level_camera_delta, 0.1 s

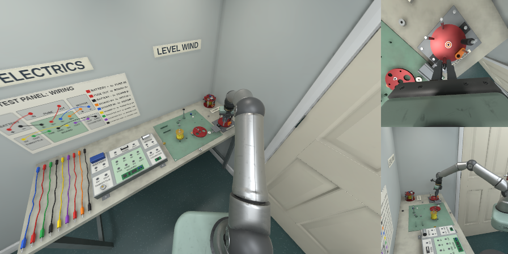R 259 645 712, 1 99 15, 99 0 -10, 10. Head 2 45. Camera 720, 0 71 70, 100 0 0

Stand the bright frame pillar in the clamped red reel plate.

R500501500500500500515
